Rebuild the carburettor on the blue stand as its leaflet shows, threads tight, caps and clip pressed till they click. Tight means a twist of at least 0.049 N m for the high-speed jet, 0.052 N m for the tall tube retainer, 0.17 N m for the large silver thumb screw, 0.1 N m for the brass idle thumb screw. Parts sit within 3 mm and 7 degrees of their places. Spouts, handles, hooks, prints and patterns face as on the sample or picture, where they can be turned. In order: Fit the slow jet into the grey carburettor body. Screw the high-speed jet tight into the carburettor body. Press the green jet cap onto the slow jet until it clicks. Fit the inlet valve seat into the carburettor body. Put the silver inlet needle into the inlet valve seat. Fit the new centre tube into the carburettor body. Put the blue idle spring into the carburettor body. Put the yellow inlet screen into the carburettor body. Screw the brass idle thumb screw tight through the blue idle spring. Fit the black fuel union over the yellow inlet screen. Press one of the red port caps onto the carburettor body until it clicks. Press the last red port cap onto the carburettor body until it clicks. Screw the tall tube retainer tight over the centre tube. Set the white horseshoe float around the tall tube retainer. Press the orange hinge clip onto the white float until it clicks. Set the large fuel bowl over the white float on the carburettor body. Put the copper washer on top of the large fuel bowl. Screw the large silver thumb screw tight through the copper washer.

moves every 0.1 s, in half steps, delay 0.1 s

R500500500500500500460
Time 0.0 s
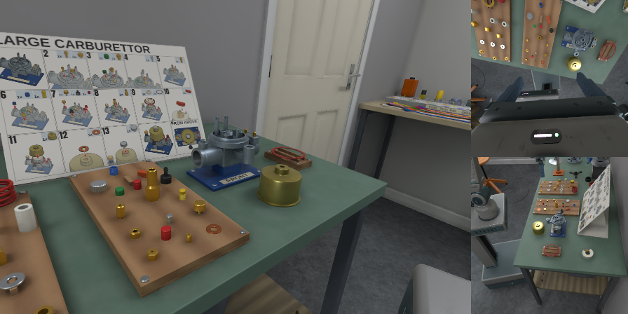C521 R491480346500600499551500586110e555422287

R500506498500500500460
R499518494500500500460
R500538486500500500460
R499562476500502500460
R497584468500502500482
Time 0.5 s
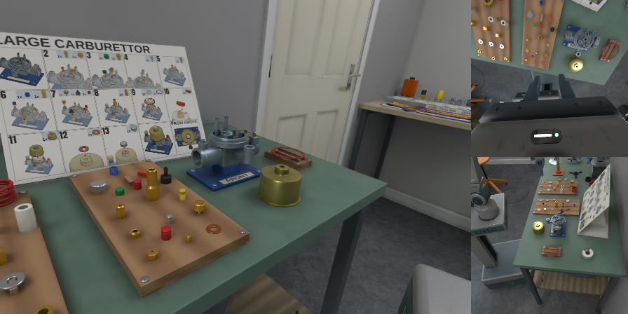C521 R491485344501600499551500586028e556422286

R497598464500502500500
R497604462
R496606460500502500500
R496608460
R497608462500504500500
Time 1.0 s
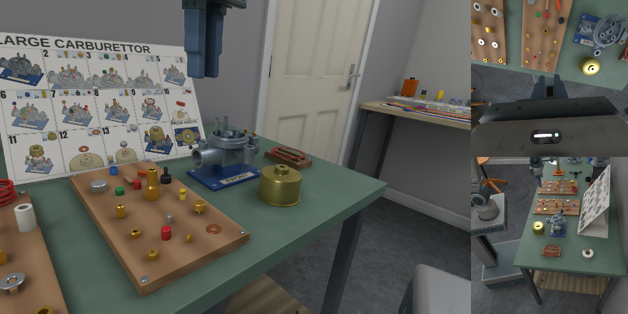C521 R490511334501600500553500585019e556422285

R497606462
R497604462
R497598464500502500500
R498590470
R499574476
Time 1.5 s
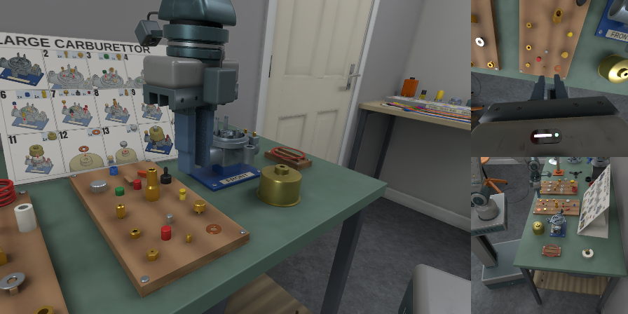C521 R489538325501600500555500583019e548424289

R499560480
R500542486500502502500
R499530490
R499518496
R500510498
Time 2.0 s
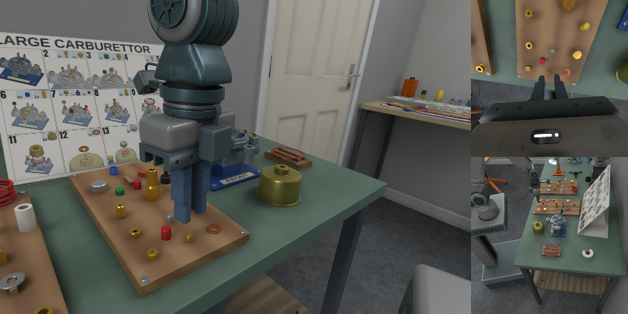C521 R489550321500600500556500583019e541426293

R500504500
hold
hold
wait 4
R500506500
R500514502
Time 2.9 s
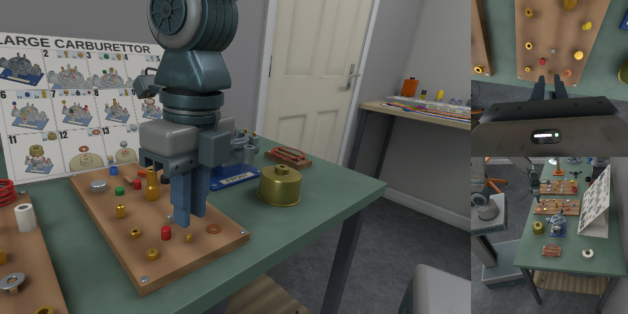C521 R489551321500600500556500583019e541427293

R500526502
R500532502
R500528500
R500520500
R500512500
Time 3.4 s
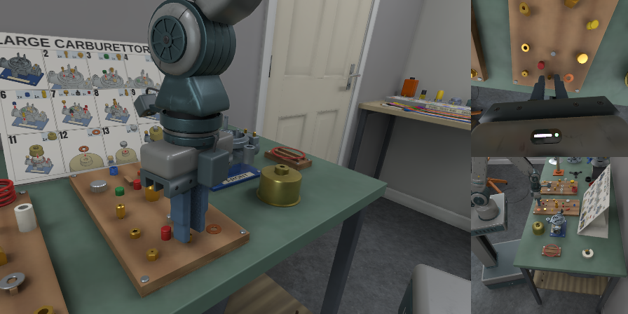C521 R489558321500600500556500583019e536429296

R500508500
hold
hold
R500500500500500500489
hold
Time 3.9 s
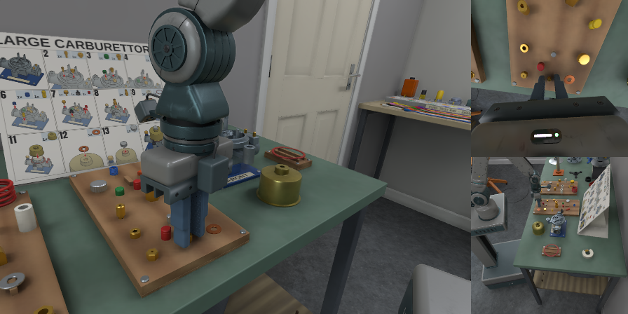C521 R489559321500600500556500583007e535429297

R500498500
R500488500
R500474502
R501454510500504500500
R506438525500510500500
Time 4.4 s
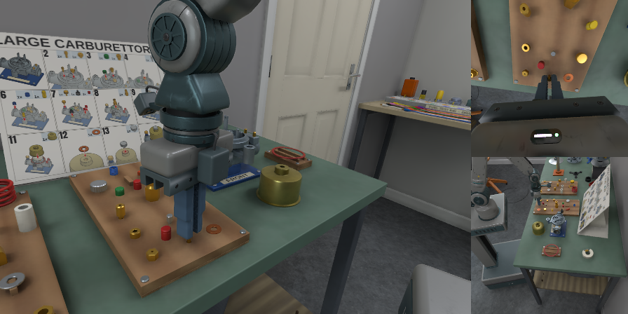C521 R489554322500600500557500582007e538428295

R510434553500520500500
R513438575500530500500
R514448585500536500500
R514458585500538500500
R513466581500538500500
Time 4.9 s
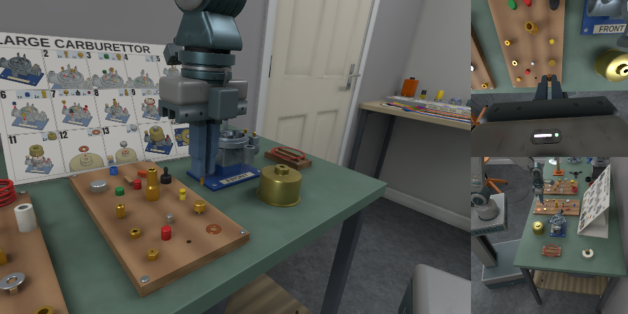C521 R492540337500600500573500568007e544426294

R513470579500538500500
R515474577500538500500
R515476579500538500500
R513480579500538500500
R513482581500536500500
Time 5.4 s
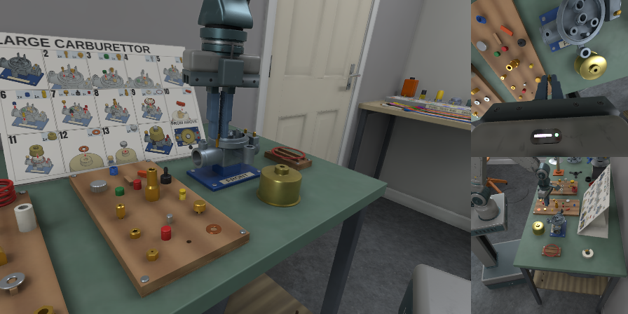C521 R495533359500600499593500536007e543428301

R513486577500532500500
R512490573500528500500
R511496561502522500500
R509502549502516500500
R505508534500510500500
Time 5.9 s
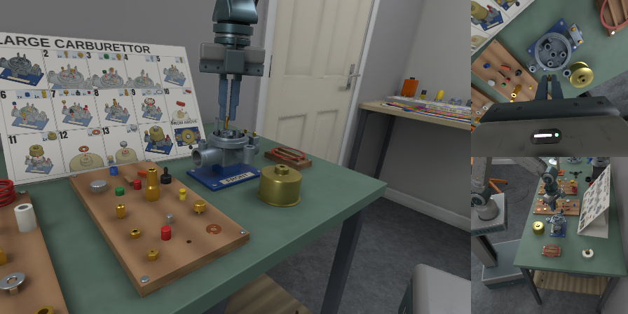C521 R498531376500600499599500514007e539432310

R503512522500506500500
R501510510
R500506502502502500500
hold
R500502498500500500500
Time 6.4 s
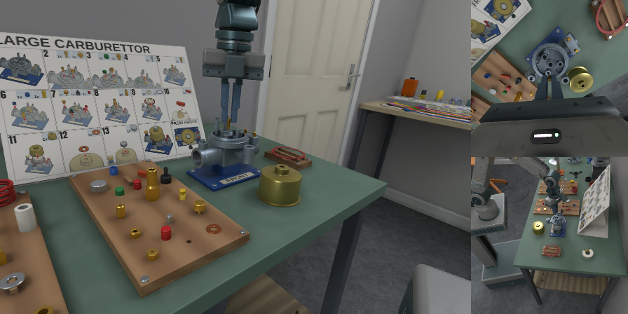C521 R498533379500600500599500511007e538434312

R500500500
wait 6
R498500500
R496502499
R496504499
R498508498
R500510500
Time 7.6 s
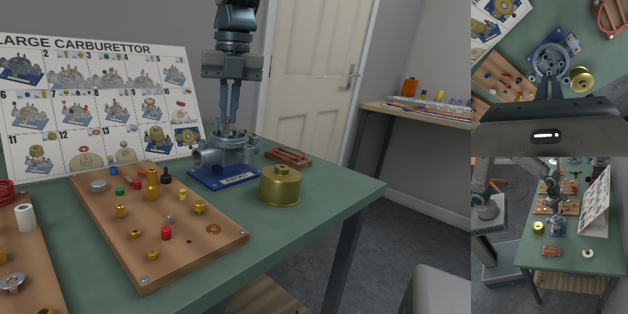C521 R498533379500600499599500511007e537434312

R500510500
R500510500
R500510500
R500512500
R500512500
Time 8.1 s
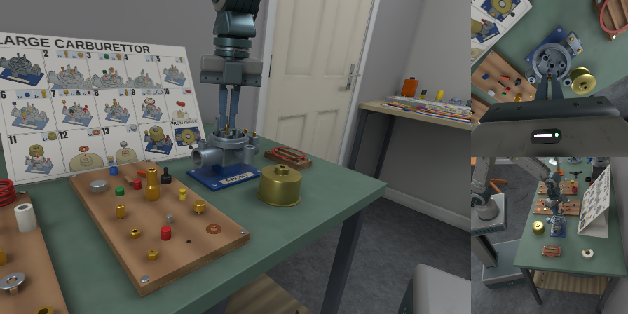C521 R498536379500600500599500511007e537435313

R500510500
R500510500
R500510500
R500510500
R500506500
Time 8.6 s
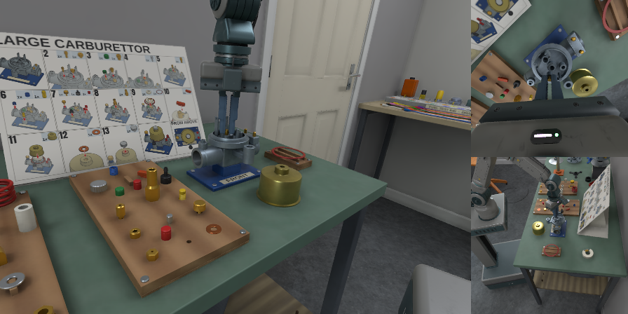C521 R497539379500600499599500511007e536436314

hold
hold
R500504500500500500506
hold
hold
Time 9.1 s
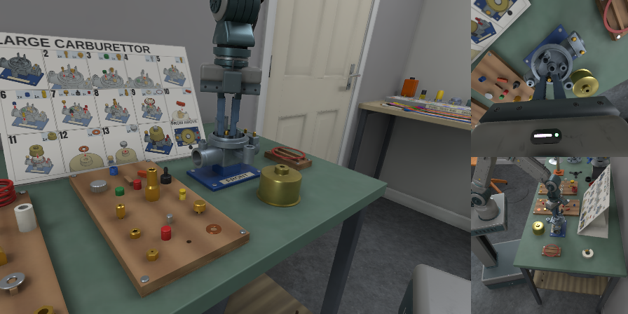C521 R498540379500600499599500511013e536436314

hold
R500492500
R500480500
R496470484500498500500
R488468459500492500500
R478478428500484500500
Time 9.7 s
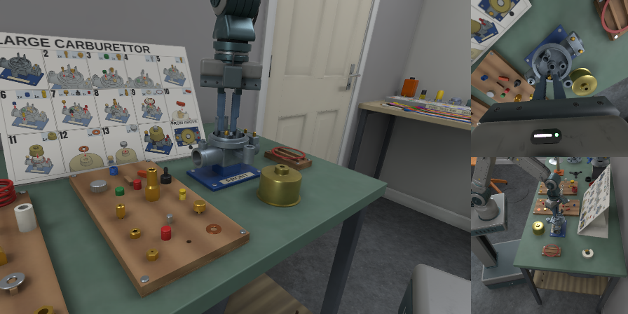C521 R497535377500600499599500512013e537433311

R472492405500478500500
R468510391500472500509
R466520388498470500500
R466528390498468500500
R466532390500466500500
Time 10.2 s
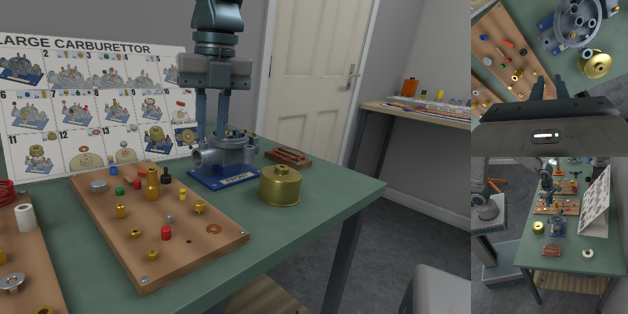C521 R490536352500600499594500534022e540428299

R466534392500466500500
R467538394500468500500
R470540401500472500500
R473542409498476500500
R477538424498482500500
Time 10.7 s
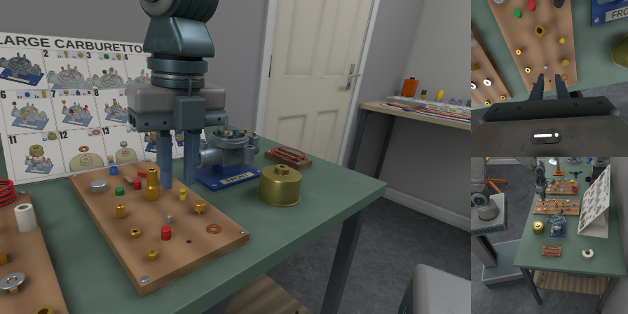C521 R483545328500600500583500556022e538427293

R484536442500486500500
R488530459500492500500
R492524475500494500500
R494518489
R499512496
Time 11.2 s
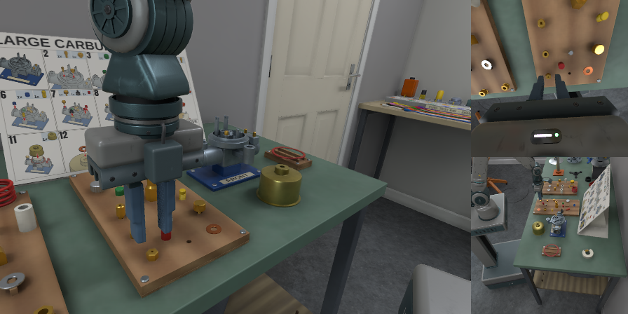C521 R479554313500600500575500566022e532429292

R500506498
hold
hold
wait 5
R500508502
R500516502
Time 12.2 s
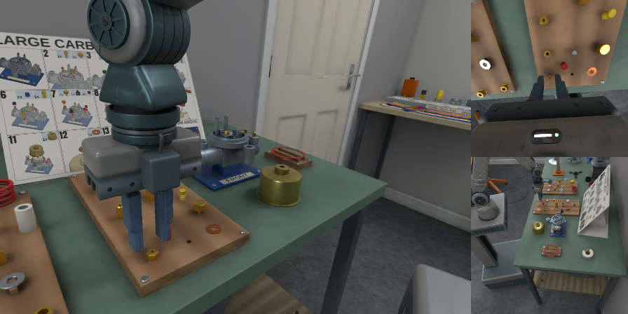C521 R479555313500600500575500566022e532430292

R500520500
R502520500
R502514500
R500510500
hold
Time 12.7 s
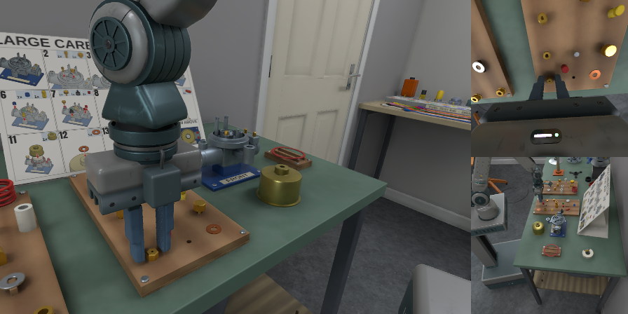C521 R479559313500600500575500566022e529431293

hold
hold
R500500500500500500487
hold
hold
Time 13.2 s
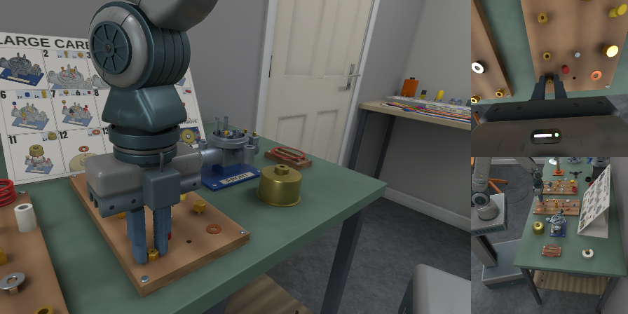C521 R479560313500600500575500566012e529431293

hold
R500494500
R502482500500500500497
R503466508
R507448521
R514438542500498500500
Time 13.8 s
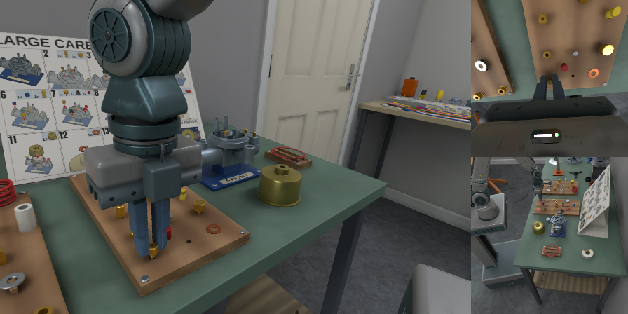C521 R479556313500600500575500566012e531430292

R523434565
R530440583500496498500
R533446590500496498500
R534452594500496500500
R536456596500496500500
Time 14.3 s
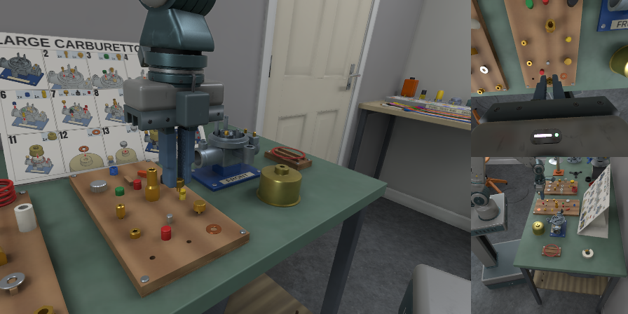C521 R484541330501600499574500568012e541427293

R534460596500494500500
R534464598500494500500
R536468598500496500500
R536472600500496500500
R536478600502496500500
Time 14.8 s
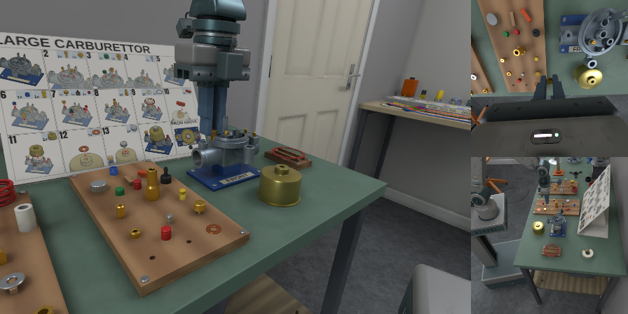C521 R493531355500600499571501571012e544427300

R534486600502496500500
R533496592500496500500
R530508581500496500500
R523518563
R514526544
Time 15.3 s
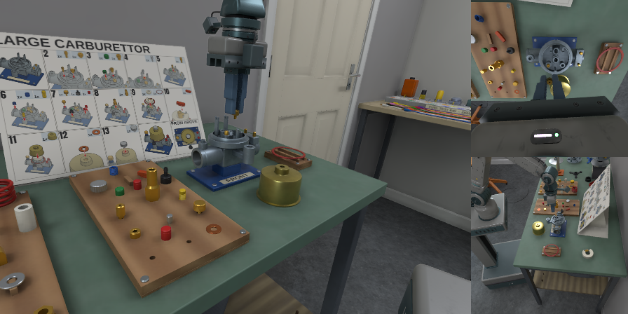C521 R501528379500600499568501573012e542432312

R508528527e500514528
R504524514
R503516504
R500510500500498500500
R500506500
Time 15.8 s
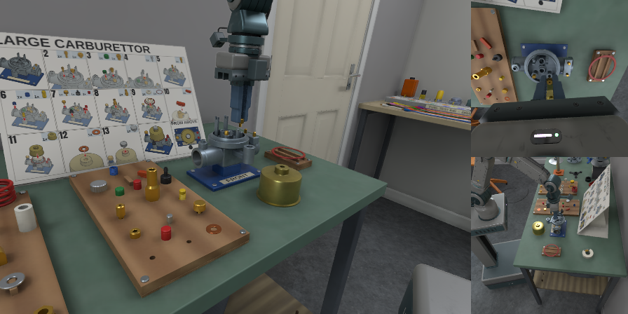C521 R503534386500600499568501574012e542435318

R500502500
hold
hold
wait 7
R500502500
R500504500
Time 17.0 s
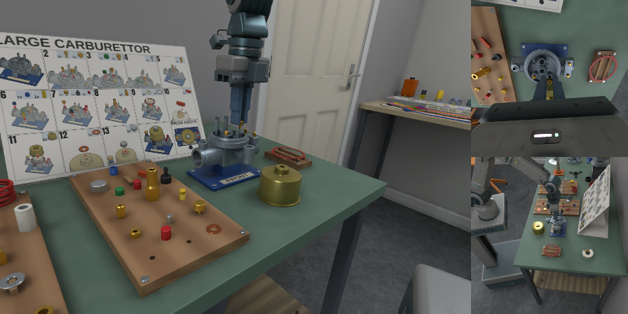C521 R503535386500600499567501574012e542436318

R500508500
R500510500
R500512500
R500512500
R500512500
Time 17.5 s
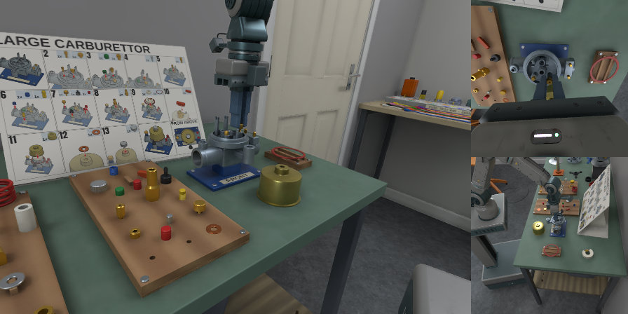C521 R503537386500600499567501574012e541436319

R500508500
R500508500
R500500500
hold
hold
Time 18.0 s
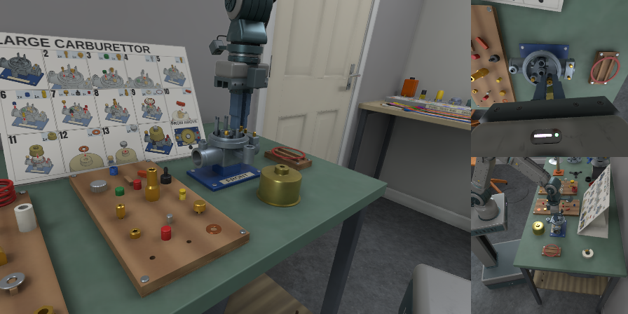C521 R503538386500600499567501574012e541436319

hold
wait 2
R502500502500546500500
R502500502500594500500
R504500501500618500500
R504500501500618500500
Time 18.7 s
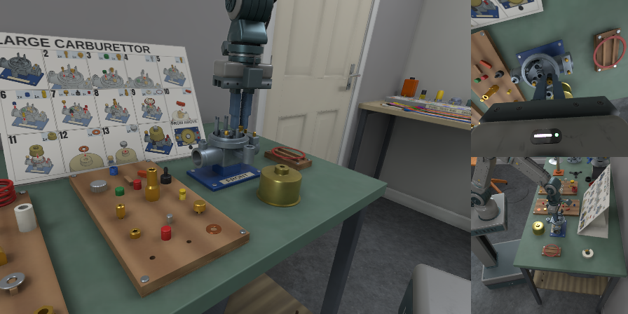C521 R504538386500600499595500531012e538437318

R504500499500616500500
R504500499500616500500
R504500497500618500500
R504500497500618500500
R504500497500618500500
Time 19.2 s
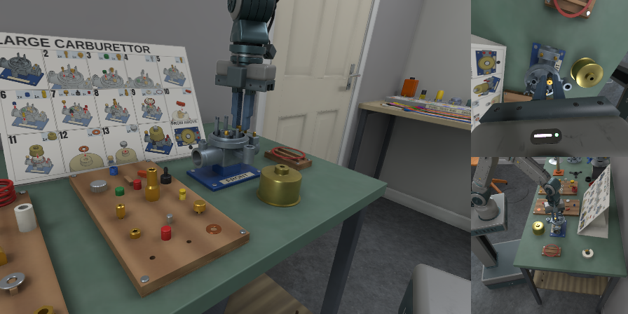C521 R505538386500600500581500442012e533437315

R503500495500610500500
R502500498500572500500
R502500498500522500505
R500500500500458500500
R499500504500410500500
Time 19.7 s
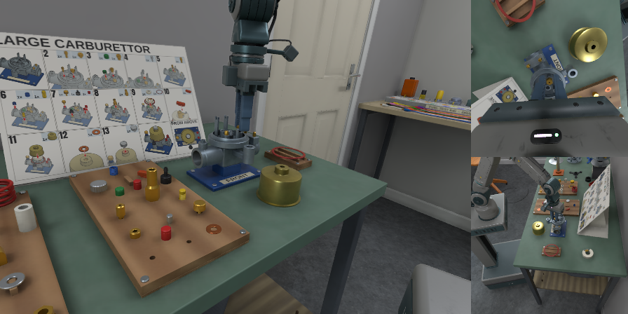C521 R505538385500600499535499406017e529438312

R497500507500388500500
R496500503500382500500
R496498501500382500500
R496498501500382500500
R496500501500382500500
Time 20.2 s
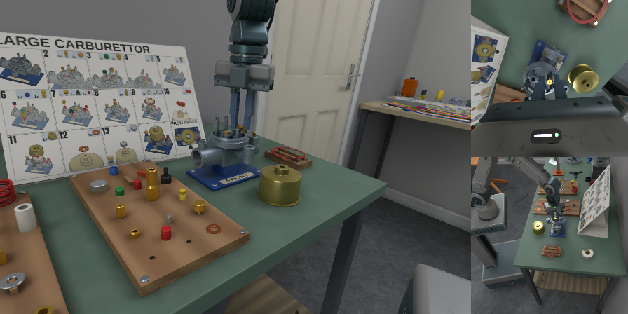C521 R504538386500600500599500489017e536437316

R496500499500382500500
R498500498500382500500
R498500498500390500500
R498500500500428500500
R498500500500480500492
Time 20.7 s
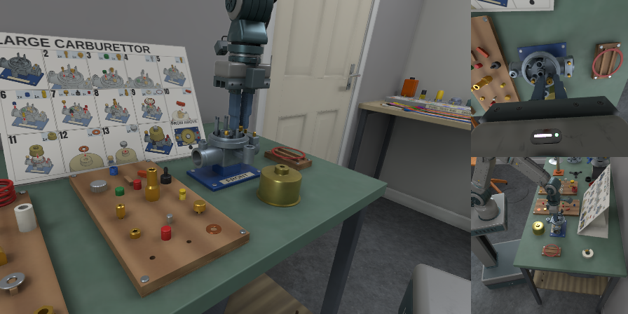C521 R503538386500600499571501570017e540436319

R500500500500542500500
R502502502500590500500
R504502501500614500500
R504502501500618500500
R504500499498618500500
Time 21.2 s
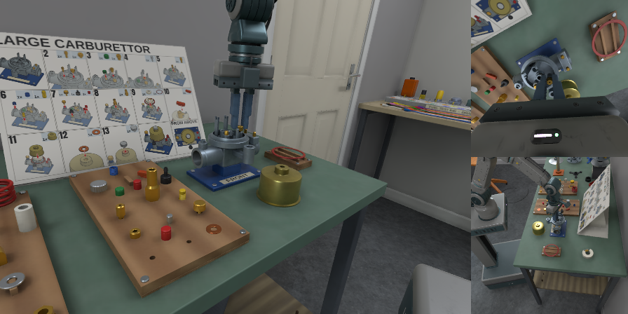C521 R504538386500600500598500521012e538437318

R504500499498618500500
R504500497500618500500
R504500497500618500500
R503500495500618500500
R503500495500610500500
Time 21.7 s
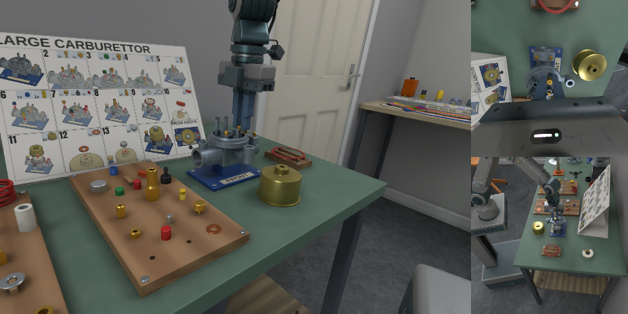C521 R505538386500600499559500419012e531437313

R502500498500570500500
R500500498500520500505
R500500500500458500500
R498500502500412500500
R499500506500388500500
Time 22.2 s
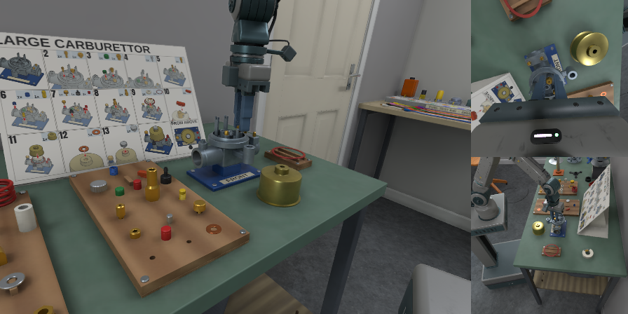C521 R505538386500600499550500413017e529438312

R497500505500382498500
R496500503500382500500
R496500501500382500500
R498500500500382500500
R496500499500382500500
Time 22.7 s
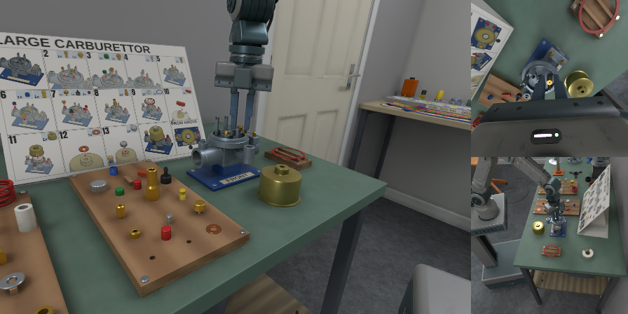C521 R504538386500600499600500499017e535437316

R496500499500382500500
R496500499500390500500
R498500498500428500500
R500500498500478500492
R502500500500542500500
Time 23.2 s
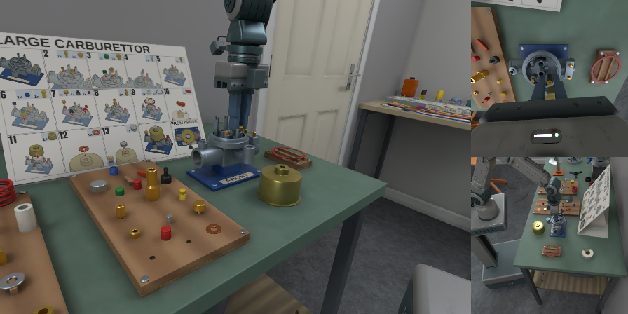C521 R503538386500600499568501573012e541436319

R502500502500590500500
R504500501500614500500
R504500501500618500500
R504500499500618500500
R504500499500618500500
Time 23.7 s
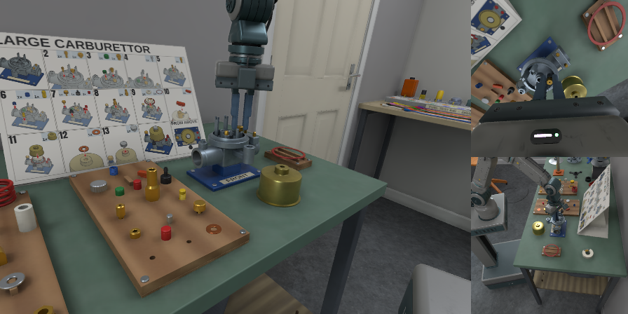C521 R504538386500600499600500500012e536437317

R504500499500618500500
R504500497500618500500
R504500497500618500500
R503498495500610500500
R502498498500570500500
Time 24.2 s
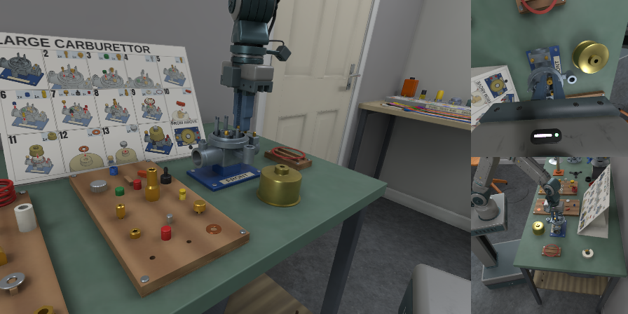C521 R505538386500600499551500414012e530438313

R502498498500528500500
hold
hold
R500498502500454500510
R498498502500406500505
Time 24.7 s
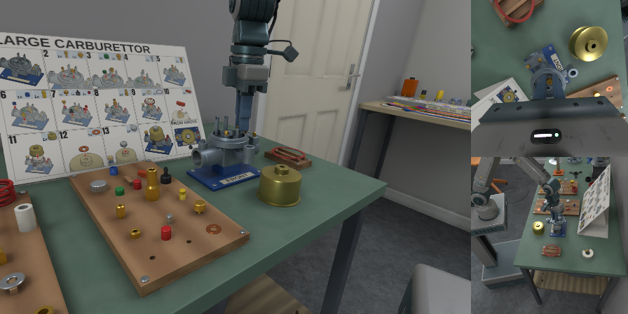C521 R505538386500600500533500406012e528438312

R498500502500382500500
R496500503500382500500
R496500503500382498500
R496500503500382500500
R496500501500382500500
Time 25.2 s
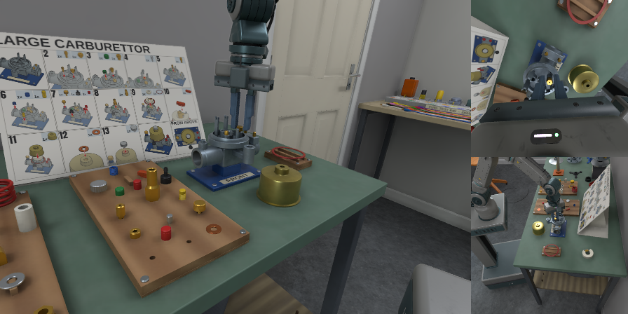C521 R504538386500600500598500479017e534437315

R496500499500382500500
R495500497500382500500
R496500499500390500500
R498500500500430500500
R500500500500480500492
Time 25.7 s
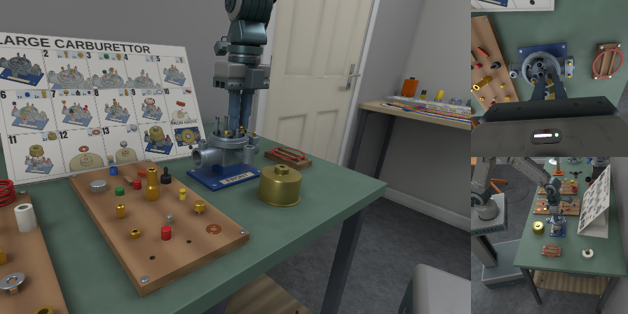C521 R503538386500600499571501570017e540437319

R502500500500542500500
R504500501500588500500
R504500501500612500500
R504500499500618500500
R504500499498620500500
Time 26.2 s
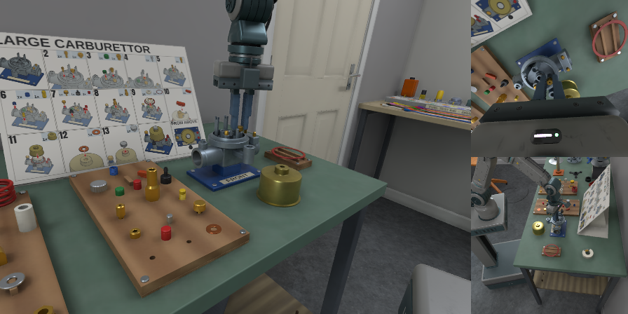C521 R504538386500600500598500522012e538437317

R504500497498618500500
R504500497500618500500
R504500497500618500500
R503500495500618500500
R503500495500610500500
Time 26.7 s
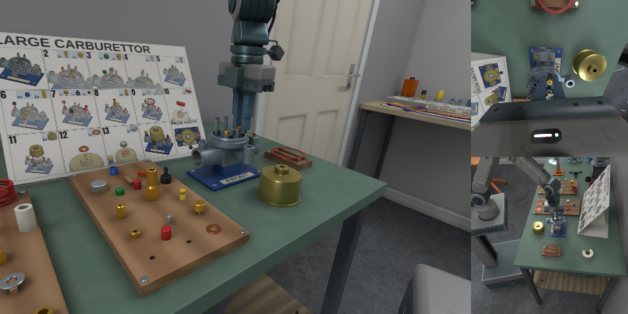C521 R505538386500600499567499426012e531438314

R501500496500570500500
R500500498500520500510
R500500500500458500505
R498500502500412500500
R499498504500386500500
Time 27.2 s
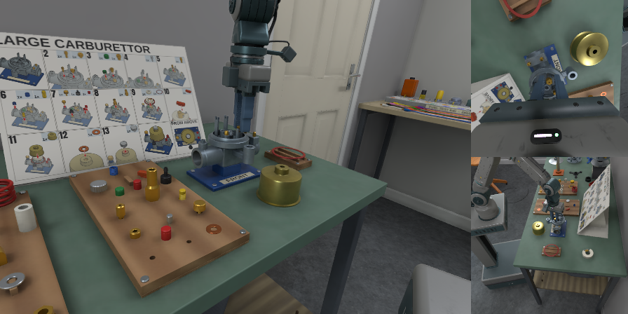C521 R505538386500600499550499413017e529438312

R497500505500382500500
R496500503500382500500
R496500501500382500500
R496498501500382500500
R496498499500382500500
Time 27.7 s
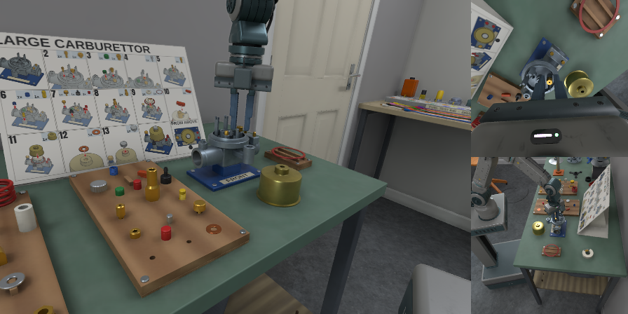C521 R504538386500600499600500499017e535437316

R496500499500382500500
R498500498500390500500
R498500498500430500500
R500500500500480500492
R500500500500542500500
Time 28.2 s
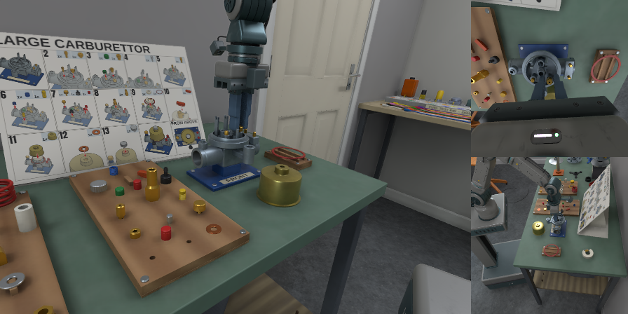C521 R503538386500600499568500573015e540437319

R502500502500588500500
R504500501500612500500
R504500501500618500497
R504500501500618500497
R504500499500618500505
